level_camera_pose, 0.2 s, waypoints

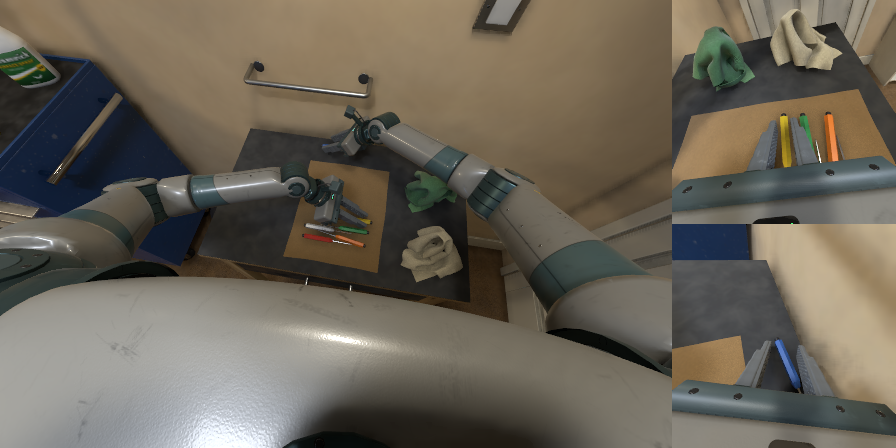R -19 686 625, -58 69 42, 55 -5 84, 46. L 81 690 327, 70 71 -8, -17 5 -98, 23. Base. Camera 1471, 0 91 41, 100 0 0
R495672406442569542555495584046 L520673332570571492483505402023 B500500500

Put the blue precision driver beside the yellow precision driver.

R494673407442569542555495584046 L519671332570571492483505401023
